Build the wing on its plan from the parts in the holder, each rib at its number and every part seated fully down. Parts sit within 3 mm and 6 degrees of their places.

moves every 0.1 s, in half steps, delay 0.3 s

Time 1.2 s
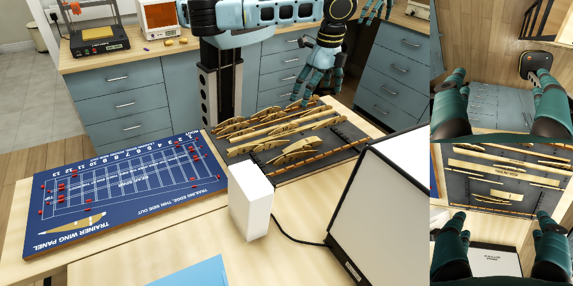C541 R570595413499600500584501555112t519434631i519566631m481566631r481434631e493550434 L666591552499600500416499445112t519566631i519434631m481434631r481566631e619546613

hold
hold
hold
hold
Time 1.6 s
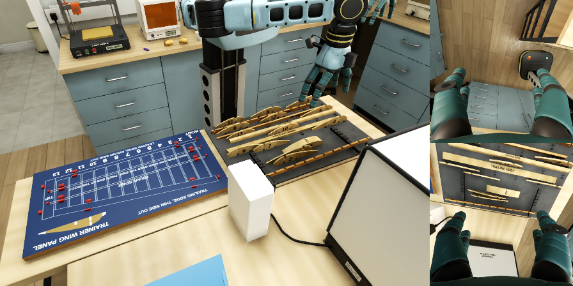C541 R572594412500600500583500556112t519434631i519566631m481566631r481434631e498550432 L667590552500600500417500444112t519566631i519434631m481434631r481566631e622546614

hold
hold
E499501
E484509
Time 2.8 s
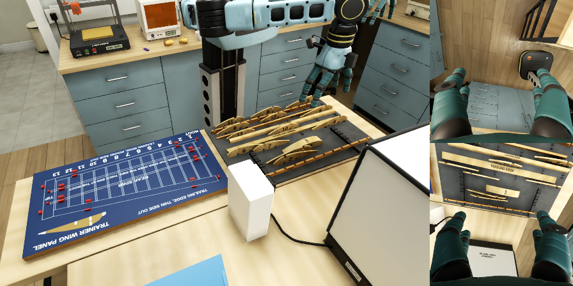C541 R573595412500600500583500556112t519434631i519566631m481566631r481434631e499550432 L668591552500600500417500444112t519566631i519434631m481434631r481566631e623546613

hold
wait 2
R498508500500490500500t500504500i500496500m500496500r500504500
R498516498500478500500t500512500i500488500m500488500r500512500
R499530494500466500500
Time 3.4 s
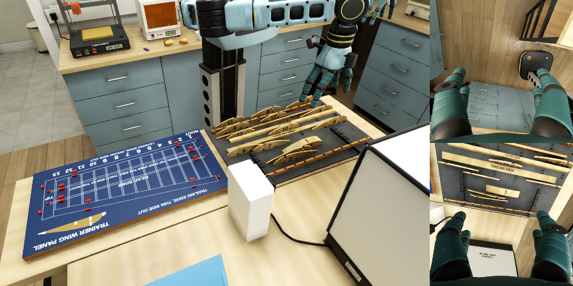C541 R573595412500600500583500556112t519434631i519566631m481566631r481434631e499550432 L668591552500600500417500444112t519566631i519434631m481434631r481566631e623546613

R499538492500458500500t500511500i500489500m500489500r500511500
R500546490500456500500t500511500i500490500m500490500r500510500
R500550490500454500500t500511500i500489500m500489500r500511500
R500552490500454498500t500511500i500489500m500489500r500511500
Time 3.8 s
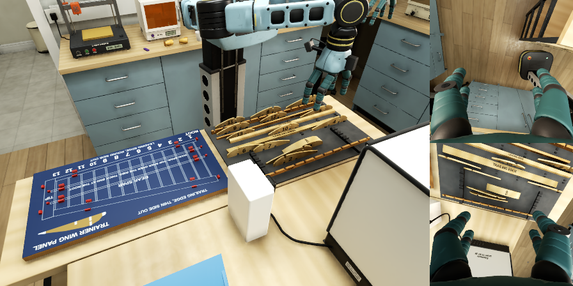C541 R573598411500600500575500566094t519445631i519555632m481555632r481445632e500552432 L668591552500600500417500444112t519566631i519434631m481434631r481566631e623546613

R500554490500454498500t500511500i500490500m500490500r500510500
R500554490500454498500t500511500i500489500m500489500r500511500
R500554488498454500500t500511500i500489500m500489500r500511500
R500552488498454500500t500512500i500489500m500489500r500511500
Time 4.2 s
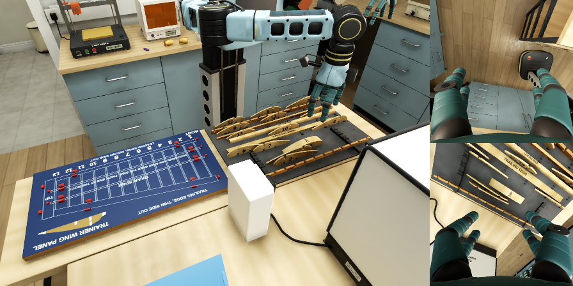C541 R573606410499600500557500582073t519456631i519545632m481545632r481455632e500555432 L668591552500600500417500444112t519566631i519434631m481434631r481566631e623546613

R500554488498454500500t500512499i500488499m500488499r500512499
R500554490500454500500t500513499i500487499m500487499r500513499
R500554490500456498500t500511500i500487500m500487500r500513500
R500552490500456498500t500505500i500488500m500488500r500512500
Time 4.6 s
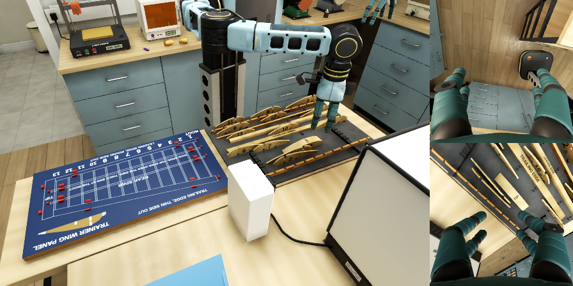C541 R574616407500600500529500596044t519472632i519532632m481532632r481468632e501560431 L668591552500600500417500444112t519566631i519434631m481434631r481566631e623546613

R500552488500454498500t500504500i500495500m500495500r500505500
R500550488498454500500t500501500i500498500m500498500r500502500
R500546490498454500500t500505499i500495498m500495498r500505498
R499540492498454500500t500501500i500499500m500499500r500501500
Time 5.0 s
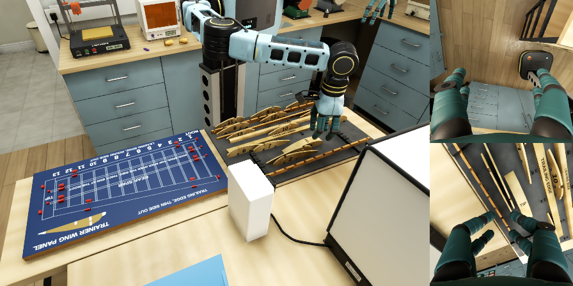C541 R575626405500600501502499600019t519483631i519518631m481518631r481482631e503565432 L668591552500600500417500444112t519566631i519434631m481434631r481566631e623546613

R499532494500456500500t500505498i500492497m500492497r500508497
R499526496500462500500t500499500i500501500m500501500r500499500
R498520498500470500500i500500501m500500501r500500501
R498514498
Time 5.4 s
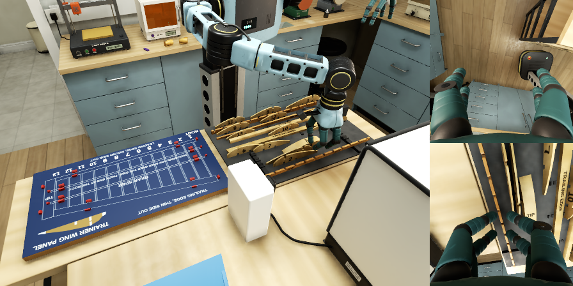C541 R575633404500600500478500598013t519486631i519515630m481515630r481485630e504568432 L668591552500600500417500444112t519566631i519434631m481434631r481566631e623546613

Rt500499501
R496502499
hold
hold
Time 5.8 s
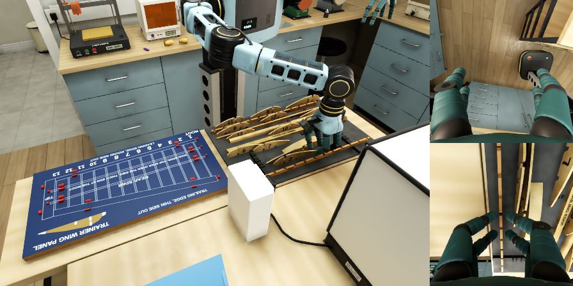C541 R575637403499600500460499592013t519486630i519515631m481515631r481485631e506570433 L668591552500600500417500444112t519566631i519434631m481434631r481566631e623546613

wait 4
R496498501
hold
hold
R496508501500498498500
R496520501
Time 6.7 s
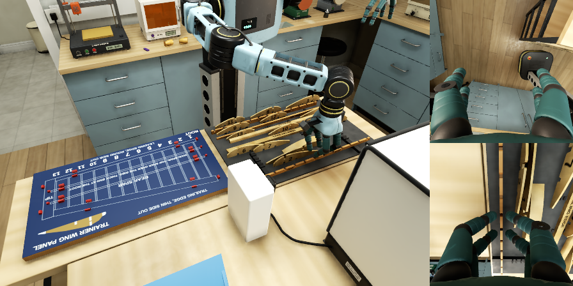C541 R575638403500600500459500591013t519485631i519515631m481515631r481485631e506570433 L668591552500600500417500444112t519566631i519434631m481434631r481566631e623546613

R496530501
R498536502
R498532502
R498526502
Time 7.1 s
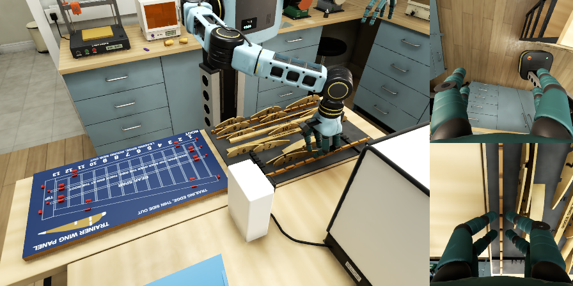C541 R575639403500600500459500591013t519485631i519515631m481515631r481485631e505571433 L668591552500600500417500444112t519566631i519434631m481434631r481566631e623546613

hold
hold
hold
R498500502
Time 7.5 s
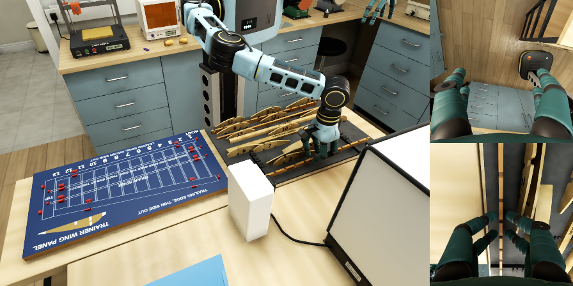C541 R575645403500600501458500591013t519485631i519515631m481515631r481485631e506573434 L668591552500600500417500444112t519566631i519434631m481434631r481566631e623546613

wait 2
Rt500505500i500494500m500494500r500506500
hold
Rt500505500i500494500m500494500r500506500
Rt500505500i500494500m500494500r500506500
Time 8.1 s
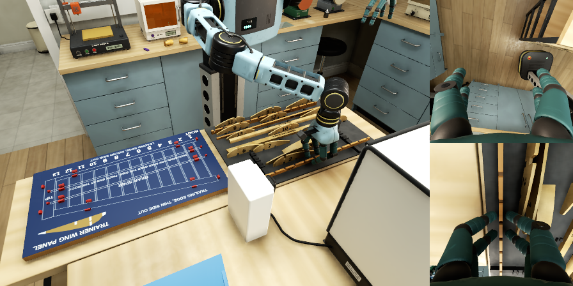C541 R575646403500600500458500591012t519486631i519514631m481514631r481486631e506574434 L668591552500600500417500444112t519566631i519434631m481434631r481566631e623546613

Rt500501499i500498499m500498499r500502499
Rt500505498i500491496m500491496r500509496
Rt500510495i500484492m500484492r500516492
Rt500513493i500480489m500480489r500520489
Rt500512494i500481490
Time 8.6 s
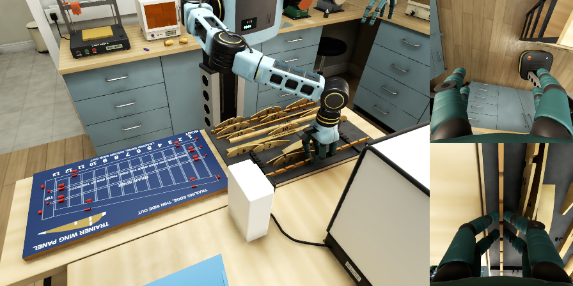C541 R575645403500600500458500591003t519491632i519510632m481510632r481490632e506574434 L668591552500600500417500444112t519566631i519434631m481434631r481566631e623546613

hold
hold
hold
R496494499
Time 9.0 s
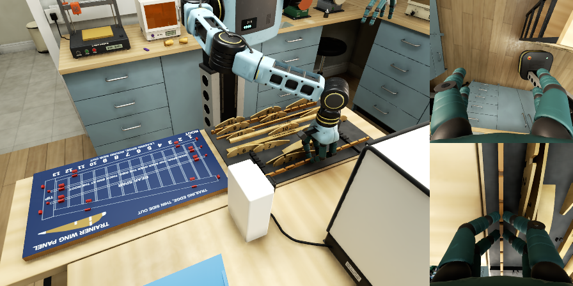C541 R575646403500600500458500591000t519492630i519508631m481508631r481492631e506574434 L668591552500600500417500444112t519566631i519434631m481434631r481566631e623546613

R496488499
R498478500
R498468502
R498462502
R496460501
R486468500
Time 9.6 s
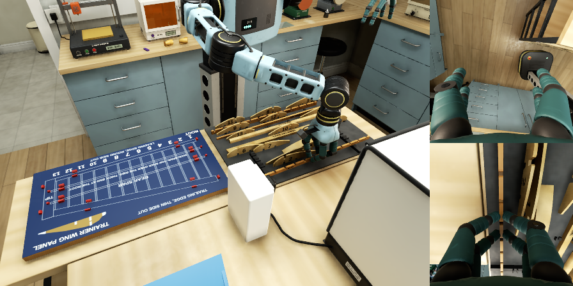C541 R575644403500600500458500591000t519492630i519508631m481508631r481492631e506573434 L668591552500600500417500444112t519566631i519434631m481434631r481566631e623546613

R466480496
R440492494
R413498489
R391500487
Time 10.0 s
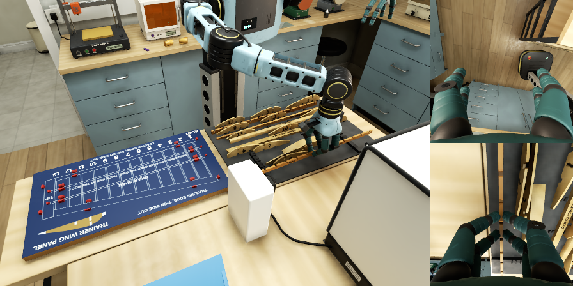C541 R574637403500600500458500591000t519492630i519508631m481508631r481492631e503570432 L668591552500600500417500444112t519566631i519434631m481434631r481566631e623546613

R376498487500502500500
R369498486
R367498485
R365500485
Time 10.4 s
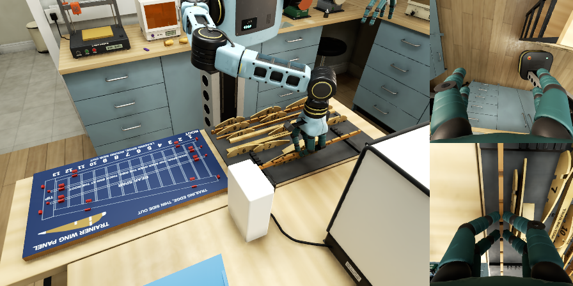C541 R560637401501600500459500591000t519492630i519508631m481508631r481492631e486569429 L668591552499600500417500444112t519566631i519434631m481434631r481566631e623546613

R365500485502500502500e391486520
R363500485
R363500485
R365500485
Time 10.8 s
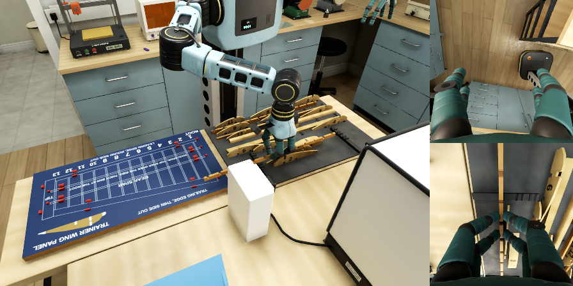C541 R537637398501600499459501591000t519492630i519508631m481508631r481492631e466567430 L668591552499600500417500444112t519566631i519434631m481434631r481566631e623546613

R365500485
R365500485
R365500485500502502500
R367500485
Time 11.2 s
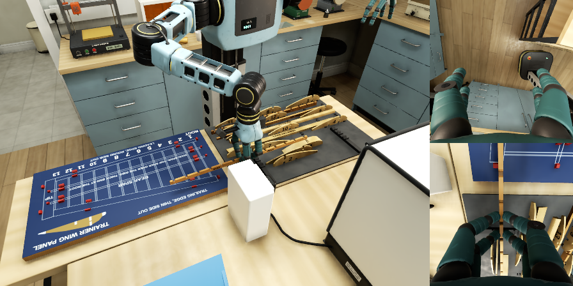C541 R517637395500600500459500591000t519492630i519508631m481508631r481492631e452566435 L668591552500600500417500444112t519566631i519434631m481434631r481566631e623546613

R367500485
R367498485
R367498485
R367498485
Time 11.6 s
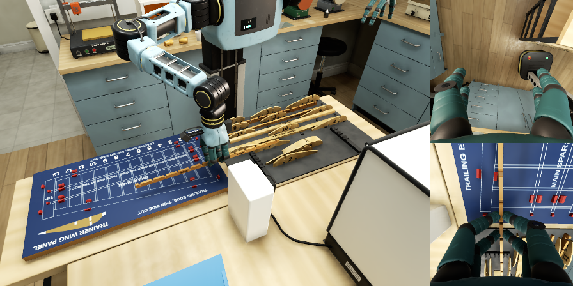C541 R494637393500600500460500592000t519492630i519508631m481508631r481492631e438566443 L668591552500600500417500444112t519566631i519434631m481434631r481566631e623546613

R367500485
R371500486
R378500487500502500500
R393498488
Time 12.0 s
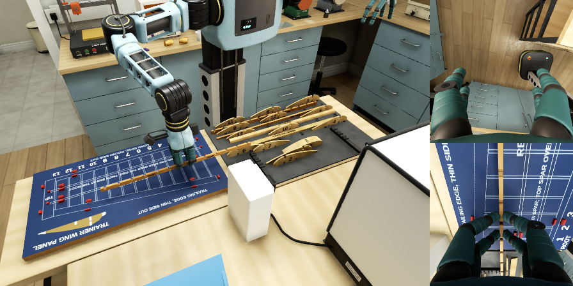C541 R468637390500600500460500592000t519492630i519508631m481508631r481492631e428565454 L668591552500600500417500444112t519566631i519434631m481434631r481566631e623546613

R408498490 L500500502
R426498493
R442500496
R458506497
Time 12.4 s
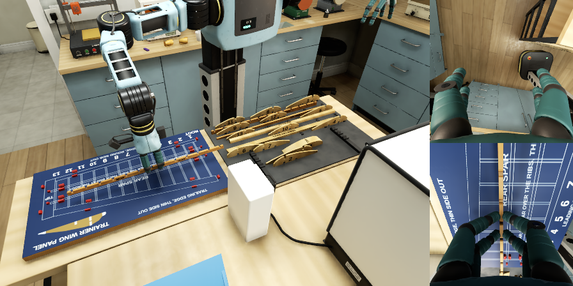C541 R448637387501600500461500592000t519492630i519508631m481508631r481492631e425565458 L667591552500600500417500444112t519566631i519434631m481434631r481566631e623547613

R472518497
R484524499
R492522501
R498516502
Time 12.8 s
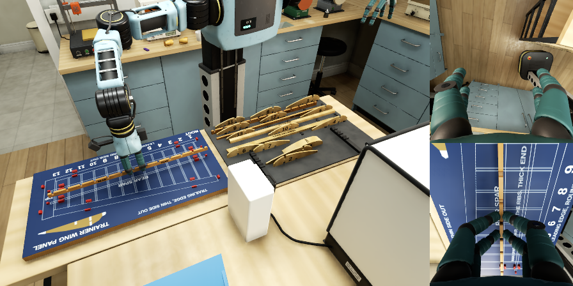C541 R439637386500600500461500592000t519492630i519508631m481508631r481492631e424565459 L668591552500600500417500444112t519566631i519434631m481434631r481566631e623547613

hold
R500502502
hold
hold
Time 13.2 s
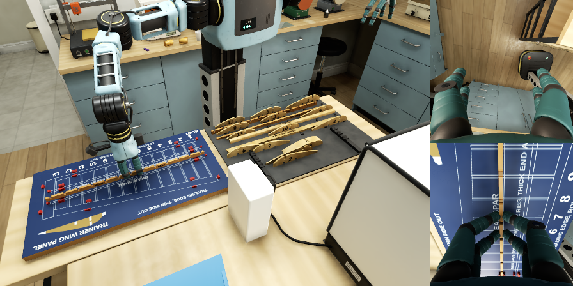C541 R437641386500600500461500592000t519492630i519508631m481508631r481492631e425565458 L668591552500600500417500444112t519566631i519434631m481434631r481566631e623547613

Rt500510495i500481489
hold
hold
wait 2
R502498502
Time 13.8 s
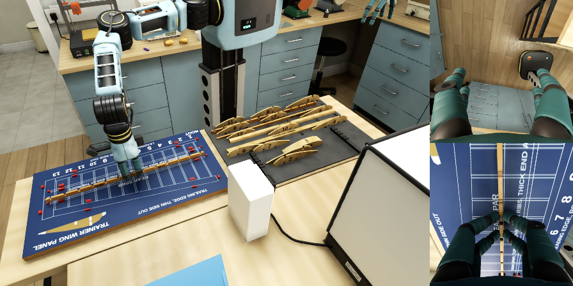C541 R437642386500600500461500592000t519491630i519508630m481508631r481492631e425565458 L668591552500600500417500444112t519566631i519434631m481434631r481566631e623547613

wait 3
Ri500482491
R499500504
R499500506500502500500
R499500506500504498500
R499500506
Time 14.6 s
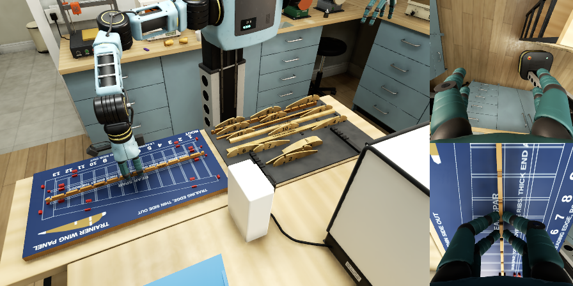C541 R437641386500600500461500592000t519491630i519508630m481508631r481492631e425565458 L668591552500600500417500444112t519566631i519434631m481434631r481566631e623547613

R499504504500502498500
R500508502
R500510502
R500512502
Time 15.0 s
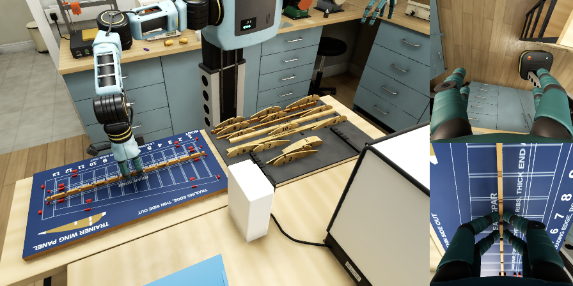C541 R437642386501600500462500593000t519491630i519508631m481508631r481492631e424565458 L668591552500600500417500444112t519566631i519434631m481434631r481566631e623547613

R500512502
R500512502
hold
hold
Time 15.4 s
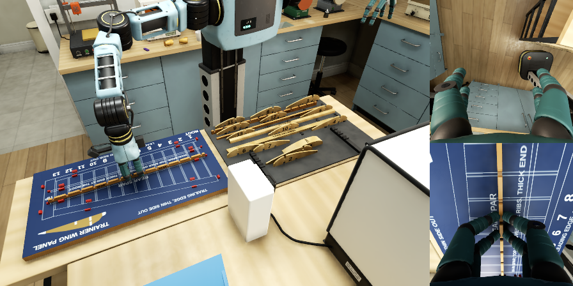C541 R437644386501600500463500593000t519491630i519508631m481508631r481492631e425565458 L668591552500600500417500444112t519566631i519434631m481434631r481566631e623547613

hold
hold
R498500500
hold
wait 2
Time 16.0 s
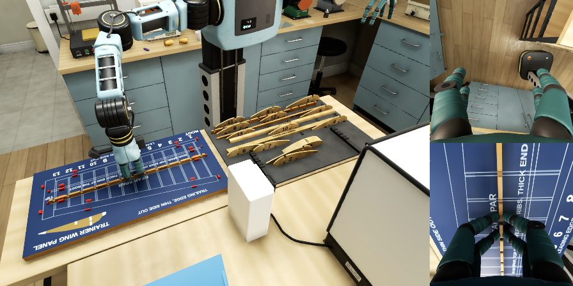C541 R437644386501600500463500593000t519491630i519508631m481508631r481492631e425565458 L668591552500600500417500444112t519566631i519434631m481434631r481566631e623547613

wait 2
R500500502
hold
Rt500507497i500487494m500486493r500514493
Rt500502499i500496498m500496498r500504498
Rt500499500i500501500m500501500r500499500
Rt500497500i500504500m500503500r500497500
Rt500497500m500503500r500497500
Ri500503500
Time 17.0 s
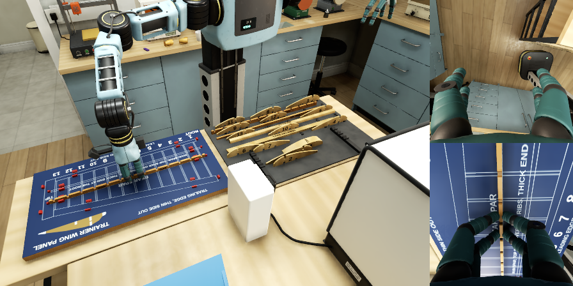C541 R437644386501600500463500593003t519490630i519509631m481509631r481490631e425565458 L668591552500600500417500444112t519566631i519434631m481434631r481566631e623547613

Rt500499500m500502500r500498500
Ri500502500m500502500r500498500
hold
Ri500502500m500501500r500499500
R500498502i500501500
R500490502
R498480502
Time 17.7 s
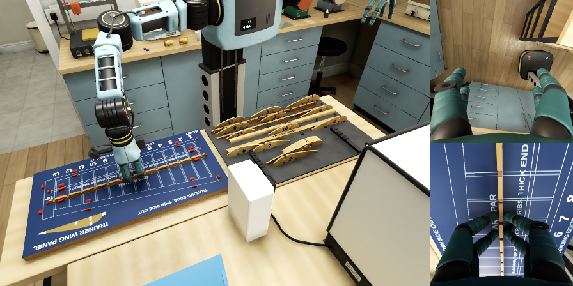C541 R437645386501600500463500593009t519487630i519513630m481512631r481487631e425565458 L668591552500600500417500444112t519566631i519434631m481434631r481566631e623547613

R498466502i500501500m500501500r500499500
R503460507t500499500
R520470516m500501500
R538482527m500501500
R562494543
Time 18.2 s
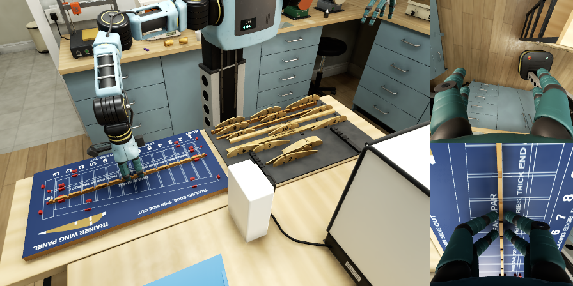C541 R437641386501600500463500593010t519487630i519513630m481513631r481487631e424565459 L668591552500600500417500444112t519566631i519434631m481434631r481566631e623547613

R582498555
R596498565
R607500573t500499501i500501501
R611500576
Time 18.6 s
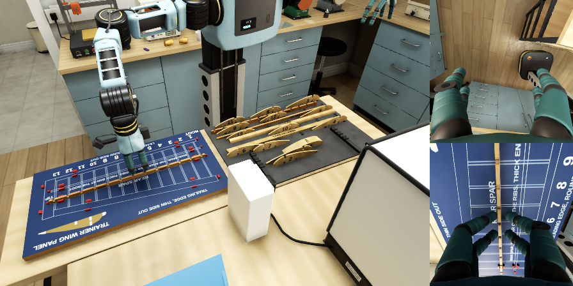C541 R443638390501600500463500593011t519486630i519514630m481514631r481486631e423564461 L668591552500600500417500444112t519566631i519434631m481434631r481566631e623547613

R613500576
R613500576
R613500576
R615500576
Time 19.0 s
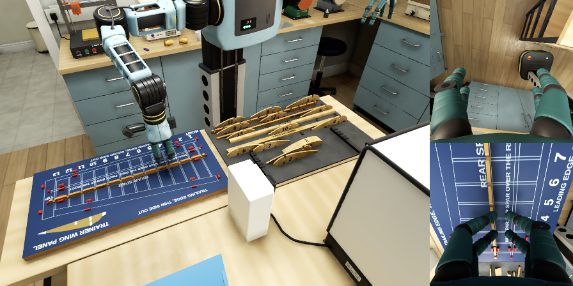C541 R460638401500600500463500593013t519486631i519514631m481514631r481486631e421563464 L668591552500600500417500444112t519566631i519434631m481434631r481566631e623547613

R613500576
R613500576
R613500576
R613500576
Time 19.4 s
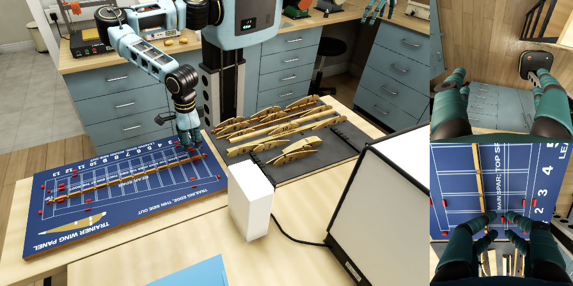C541 R482638415500600500463500593013t519485631i519515631m481514631r481486631e424564460 L668591552500600500417500444112t519566631i519434631m481434631r481566631e623547613

R613500576e563520430
R613500576
R611498576500500500500
R609498575
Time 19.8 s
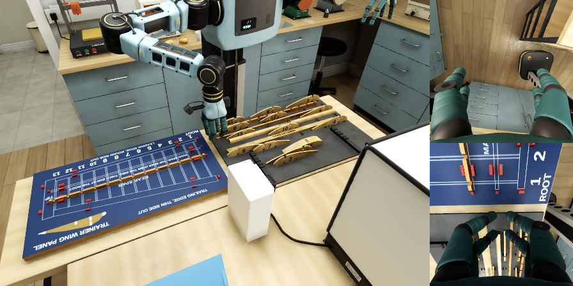C541 R499638426500600500463500593013t519485631i519515631m481514631r481486631e429566453 L668591552500600500417500444112t519566631i519434631m481434631r481566631e623547613

R611498576
R611500576
R611500576e628520451
R611500576e634518462
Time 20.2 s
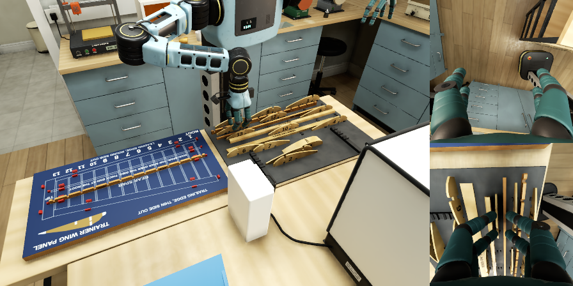C541 R518638439500600500463500593013t519485631i519515631m481514631r481486631e443570440 L668591552500600500417500444112t519566631i519434631m481434631r481566631e623547613

R611498576e637514473
R611498574
R611498574
R611498574500498498500
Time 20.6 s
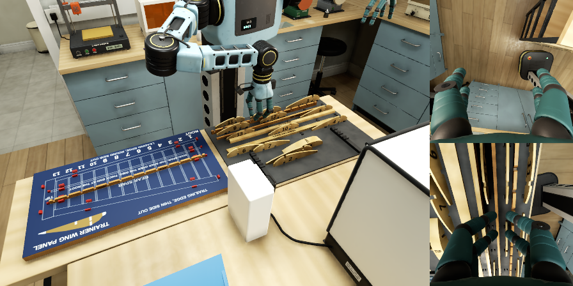C541 R538638452500600500463500593013t519485631i519515631m481514631r481486631e465573431 L668591552500600500417500444112t519566631i519434631m481434631r481566631e623546613

R609500575
R609500575
R607500573
R602498568
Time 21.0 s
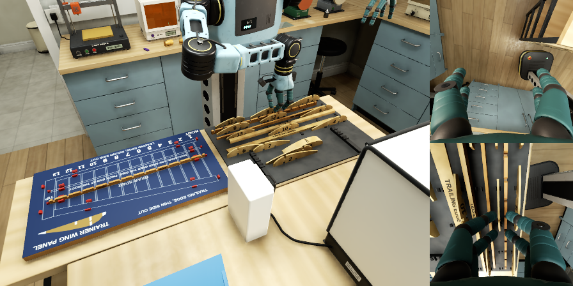C541 R557638465499600500463500593013t519485631i519515631m481514631r481486631e490576430 L668591552500600500417500444112t519566631i519434631m481434631r481566631e623547613

R593498562
R580498552
R568500544
R551500533
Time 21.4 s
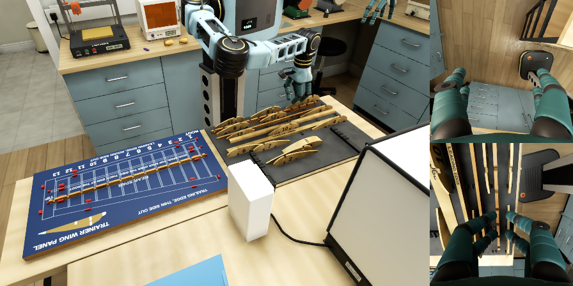C541 R576638477499600500462500593013t519485631i519515631m481514631r481486631e511578437 L668591552500600500417500444112t519566631i519434631m481434631r481566631e623546613

R538500527
R526500517
R516500511
hold
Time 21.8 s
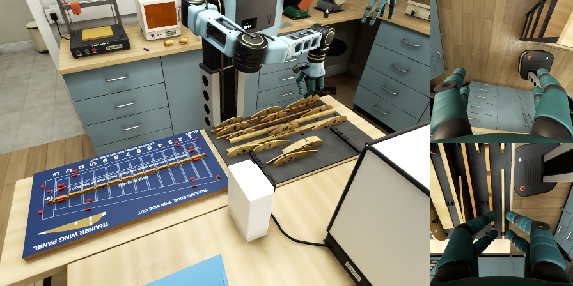C541 R589638486500600500462500593013t519485631i519515631m481514631r481486631e524579445 L668591552500600500417500444112t519566631i519434631m481434631r481566631e623546613

hold
R498498500500500500500
hold
hold
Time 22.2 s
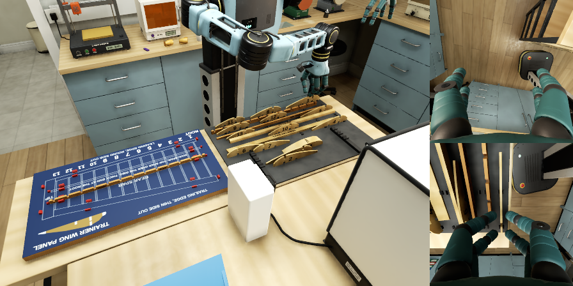C541 R593638488500600500462500592013t519485631i519515631m481514631r481486631e527579448 L668591552500600500417500444112t519566631i519434631m481434631r481566631e623547613

hold
hold
hold
R494500501
R494500499
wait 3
R498506502
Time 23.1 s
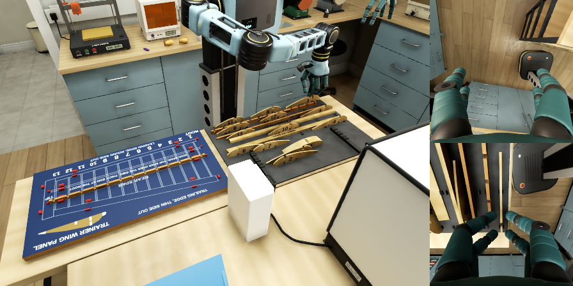C541 R593638488500600500462500592013t519485631i519515631m481514631r481486631e527579448 L668591552500600500417500444112t519566631i519434631m481434631r481566631e623547613

R498514502
R498524502
R498528502
R498526502
R498520502
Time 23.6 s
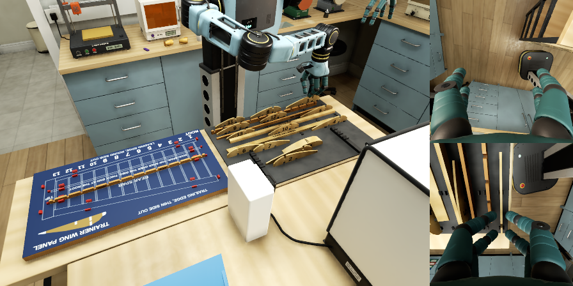C541 R593640488500600500462500593013t519485631i519515631m481514631r481486631e527580448 L668591552500600500417500444112t519566631i519434631m481434631r481566631e623547613

hold
hold
hold
hold
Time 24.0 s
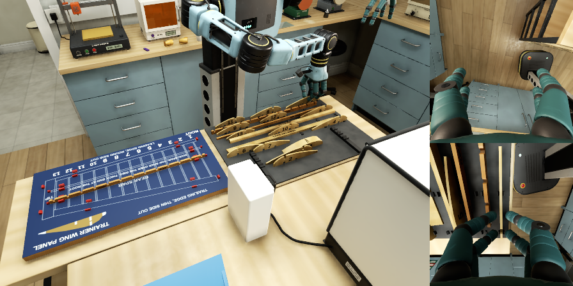C541 R593644488500600500462500592013t519485631i519515631m481514631r481486631e527581449 L668591552500600500417500444112t519566631i519434631m481434631r481566631e623547613

Rt500506500i500494500m500495500r500505500
hold
Rt500506499
Rt500506499i500494499m500495500r500505500
Rt500505500i500494500m500495500r500505500
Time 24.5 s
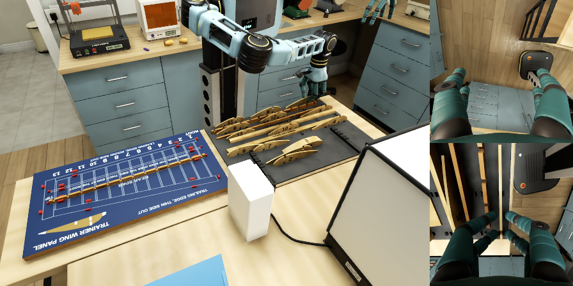C541 R593644488500600500462500592006t519489632i519511631m481511631r481489631e527582449 L668591552500600500417500444112t519566631i519434631m481434631r481566631e623547613

Rt500501500i500499500m500500501r500502500
Rt500504498i500492496m500493497r500506497
Rt500509495i500484492m500486493r500513493
Rt500513493i500479489m500480489r500519490
